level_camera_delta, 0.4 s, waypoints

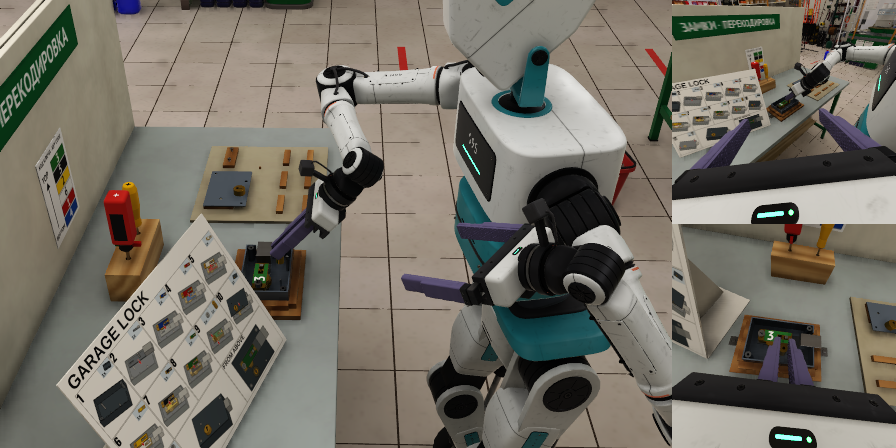R -117 958 1219, -64 77 3, 4 0 100, 14. L 155 724 903, -64 41 65, 67 -13 74, 128. Base. Camera 1043, 0 59 81, 100 0 0

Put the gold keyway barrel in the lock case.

R501519474499498501486 L500500500500500500500 B500500500
